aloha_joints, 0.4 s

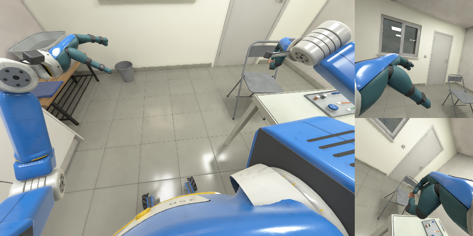R joints -25 80 44 126 41 -79 59, 458 -554 286, 32 -28 -91, 69 -59 42, 7, tips 18 31 106, 18 61 108, 6 45 64. L joints 36 27 2 116 62 -64 42, 592 75 349, 17 -87 -47, -90 6 -43, 96, tips 15 12 123, 21 -106 124, 4 -106 125. Torso joints 497. Base. Camera 125 -24 539, 57 -19 -80, -32 -95 0
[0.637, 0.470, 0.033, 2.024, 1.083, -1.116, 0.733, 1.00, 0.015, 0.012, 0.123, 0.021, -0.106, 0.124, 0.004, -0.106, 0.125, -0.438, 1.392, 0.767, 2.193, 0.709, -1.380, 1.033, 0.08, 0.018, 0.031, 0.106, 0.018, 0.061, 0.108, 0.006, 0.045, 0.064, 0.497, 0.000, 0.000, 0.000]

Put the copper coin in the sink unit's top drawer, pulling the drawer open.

[0.643, 0.466, 0.024, 2.020, 1.073, -1.115, 0.736, 1.00, 0.015, 0.012, 0.123, 0.021, -0.106, 0.124, 0.004, -0.106, 0.125, -0.439, 1.388, 0.763, 2.183, 0.708, -1.368, 1.029, 0.00, 0.017, 0.033, 0.105, 0.019, 0.055, 0.105, 0.006, 0.045, 0.064, 0.497, -0.071, 0.050, 0.187]
